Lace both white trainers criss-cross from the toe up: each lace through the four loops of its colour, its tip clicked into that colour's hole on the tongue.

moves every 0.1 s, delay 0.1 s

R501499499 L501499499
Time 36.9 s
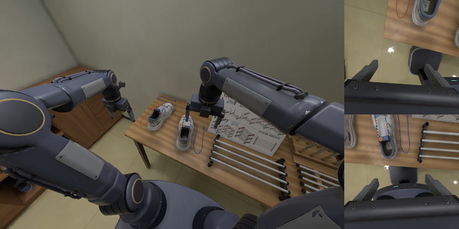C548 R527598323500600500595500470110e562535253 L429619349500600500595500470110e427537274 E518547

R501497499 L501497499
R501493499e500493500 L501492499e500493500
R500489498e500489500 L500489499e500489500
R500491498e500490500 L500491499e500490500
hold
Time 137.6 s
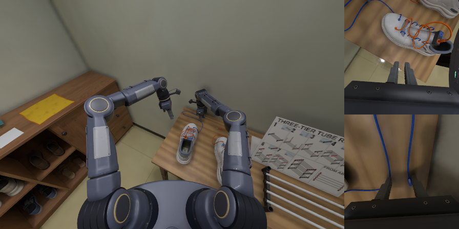C549 R557684396518598490545501589039e570609329 L496644364531591472500470405013e425582323 E500549

R501502500501500499468
hold
R500502499
L500500500
R502504498
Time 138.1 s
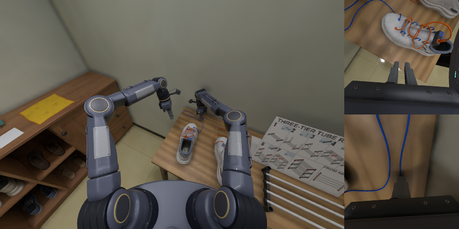C549 R557683396519598491545499589000e570608329 L496644365531591472500470405013e426582323 E500549

R504499496502502499500e508501498
R507492494504504498500
R512478495507508497500
R514464495509511498500
R510456489510514499500
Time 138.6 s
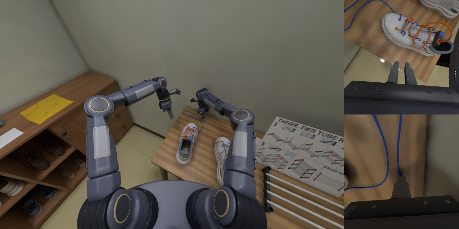C549 R560677395522598496552492585000e575604327 L496644364531591472500470405013e425582323 E500549

R505454482510516501500e525465480
R501453477509517502500e523465477
R500454476508517503500e520466475
R499455477507518504500e515468476
R499457479506518504500e512472477
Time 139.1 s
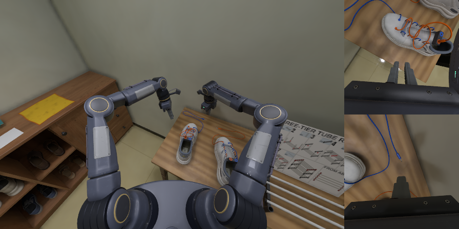C549 R562654385520598507574481564000e588585315 L496644364531591472500470405013e425582323 E500549

R499461481504518505500
R499464482503518506500
R499466483501519506500
R499466484500519506500
R498466484500518506500e502486487
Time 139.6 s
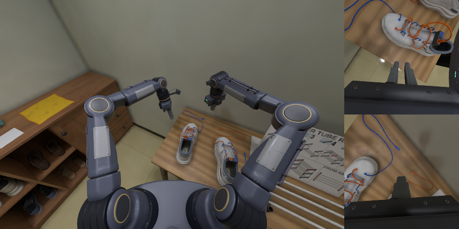C549 R562635376513599507593485535000e592572304 L496644365531591472500470405013e425582323 E500549

R499467483500518506500e503487486
R499466482500519506500e501486485
R498466482500519505500e499485485
R497469483499519505500
R497475485499519505500
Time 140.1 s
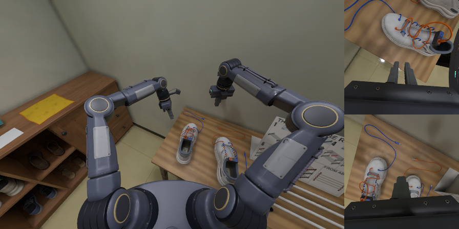C549 R561618368505600505600495502000e593563296 L496644365531591472500470405013e425582323 E500549

R498487488498519505500
R497500491498519505500
R497511494498519504500
R496515495498519504500
R496517496498519504500
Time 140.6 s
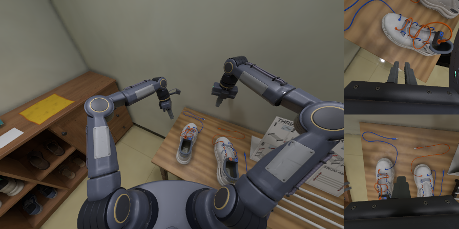C549 R560616363497600501595503468000e593560291 L496644365531591472500470405013e425582323 E500549

R496518496498519504500e505506503
R497519496497519503500
R497519496497519503500
R496518497497518503500
R496517496497518503500
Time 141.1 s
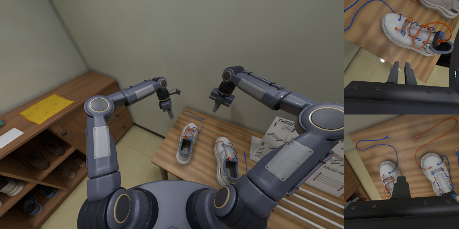C549 R558626362491600498578506437000e595561291 L496644365531591472500470405013e425582323 E500549

R496518496496519503500
R496518496496519503500
R496518497496519503500
R496518496496519503500e504508505
R496518496495519502500
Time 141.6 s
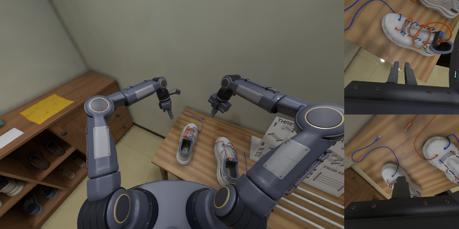C549 R556636361485599495552504415000e596563292 L496644365531591472500470405013e425582323 E500549

R494518496494517501500
R489518497493516498500
R484518498492514494500
R478518499491513491500
R475518498490512489500 L500500499
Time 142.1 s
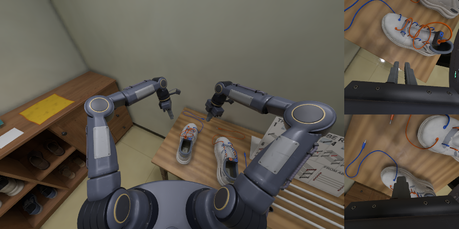C549 R551645360486598487525491404000e594566298 L496644365531591472500470405013e425582323 E500549

R474518498490511487500 L500504499
R474517498491510487500 L501510498e500509504
R474518499492508488500 L503519497
R476517499494507491500e474518525 L505525497
R478517499497504494500e480516519 L506529497
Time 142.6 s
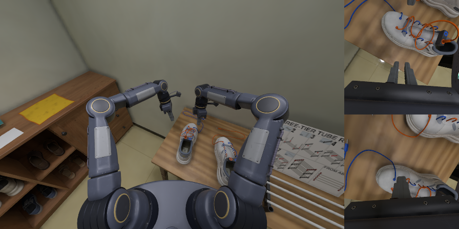C549 R538655359504596472503472404000e579571313 L497649364531591472500470405013e425584324 E500549

R482515498499502497500 L505528497
R488511498 L504522497500501500500
R493506499 L503515498
R497502499 L502507499
R499500499
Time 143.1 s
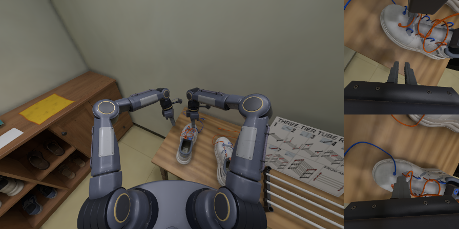C549 R531661359507595470499470405000e572576319 L499661363530591471499470405013e427590326 E500549

hold
hold
R502497500502498501528
R504495501504496502500
R507492503508493504500
R510490504511491505500
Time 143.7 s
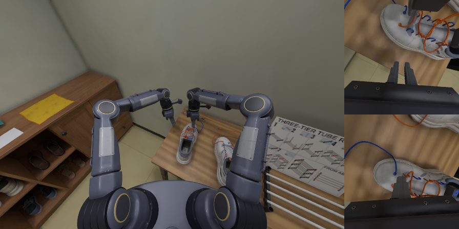C549 R532660359506596473502473404000e573575318 L499661363530591471499470405013e427590326 E500549

R513487505514489505500
R513487505514487505500
R512489505512486504500
R511491506509484503500e516496488
R510495506505483502500e512503495
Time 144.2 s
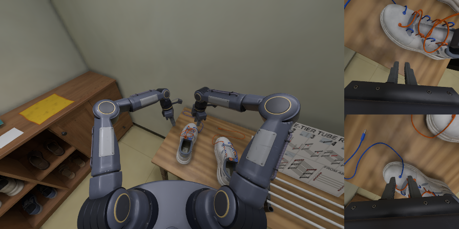C549 R538655362501600495524495403028e582567308 L499661363530591471499470405013e427590327 E500549

R509498506502482501500e508506500
R508499505501481500500e506507502
R508499505500480500500
R509500505500480500500
R508500506500480500500
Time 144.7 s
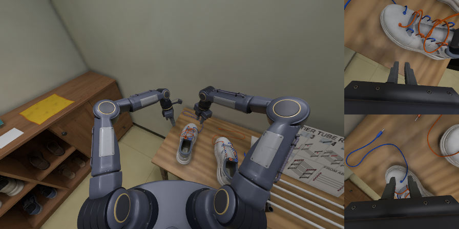C549 R543654366500600500554500416028e587569306 L499661363530591471499470405013e427590327 E500549

R507500506500480500500
R508500505500481500500
R509500505500481500500
R508499505500480500500e505510503
R507499505500480499500e505510503
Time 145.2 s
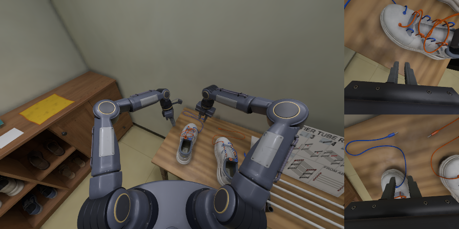C549 R547655369500600499580500440028e589572307 L499661363530591471499470405013e427590327 E500549

R508500506500480499500
R508500506501481500500
R508500506500480500500
R507500506500480500500
R506501507500480500500
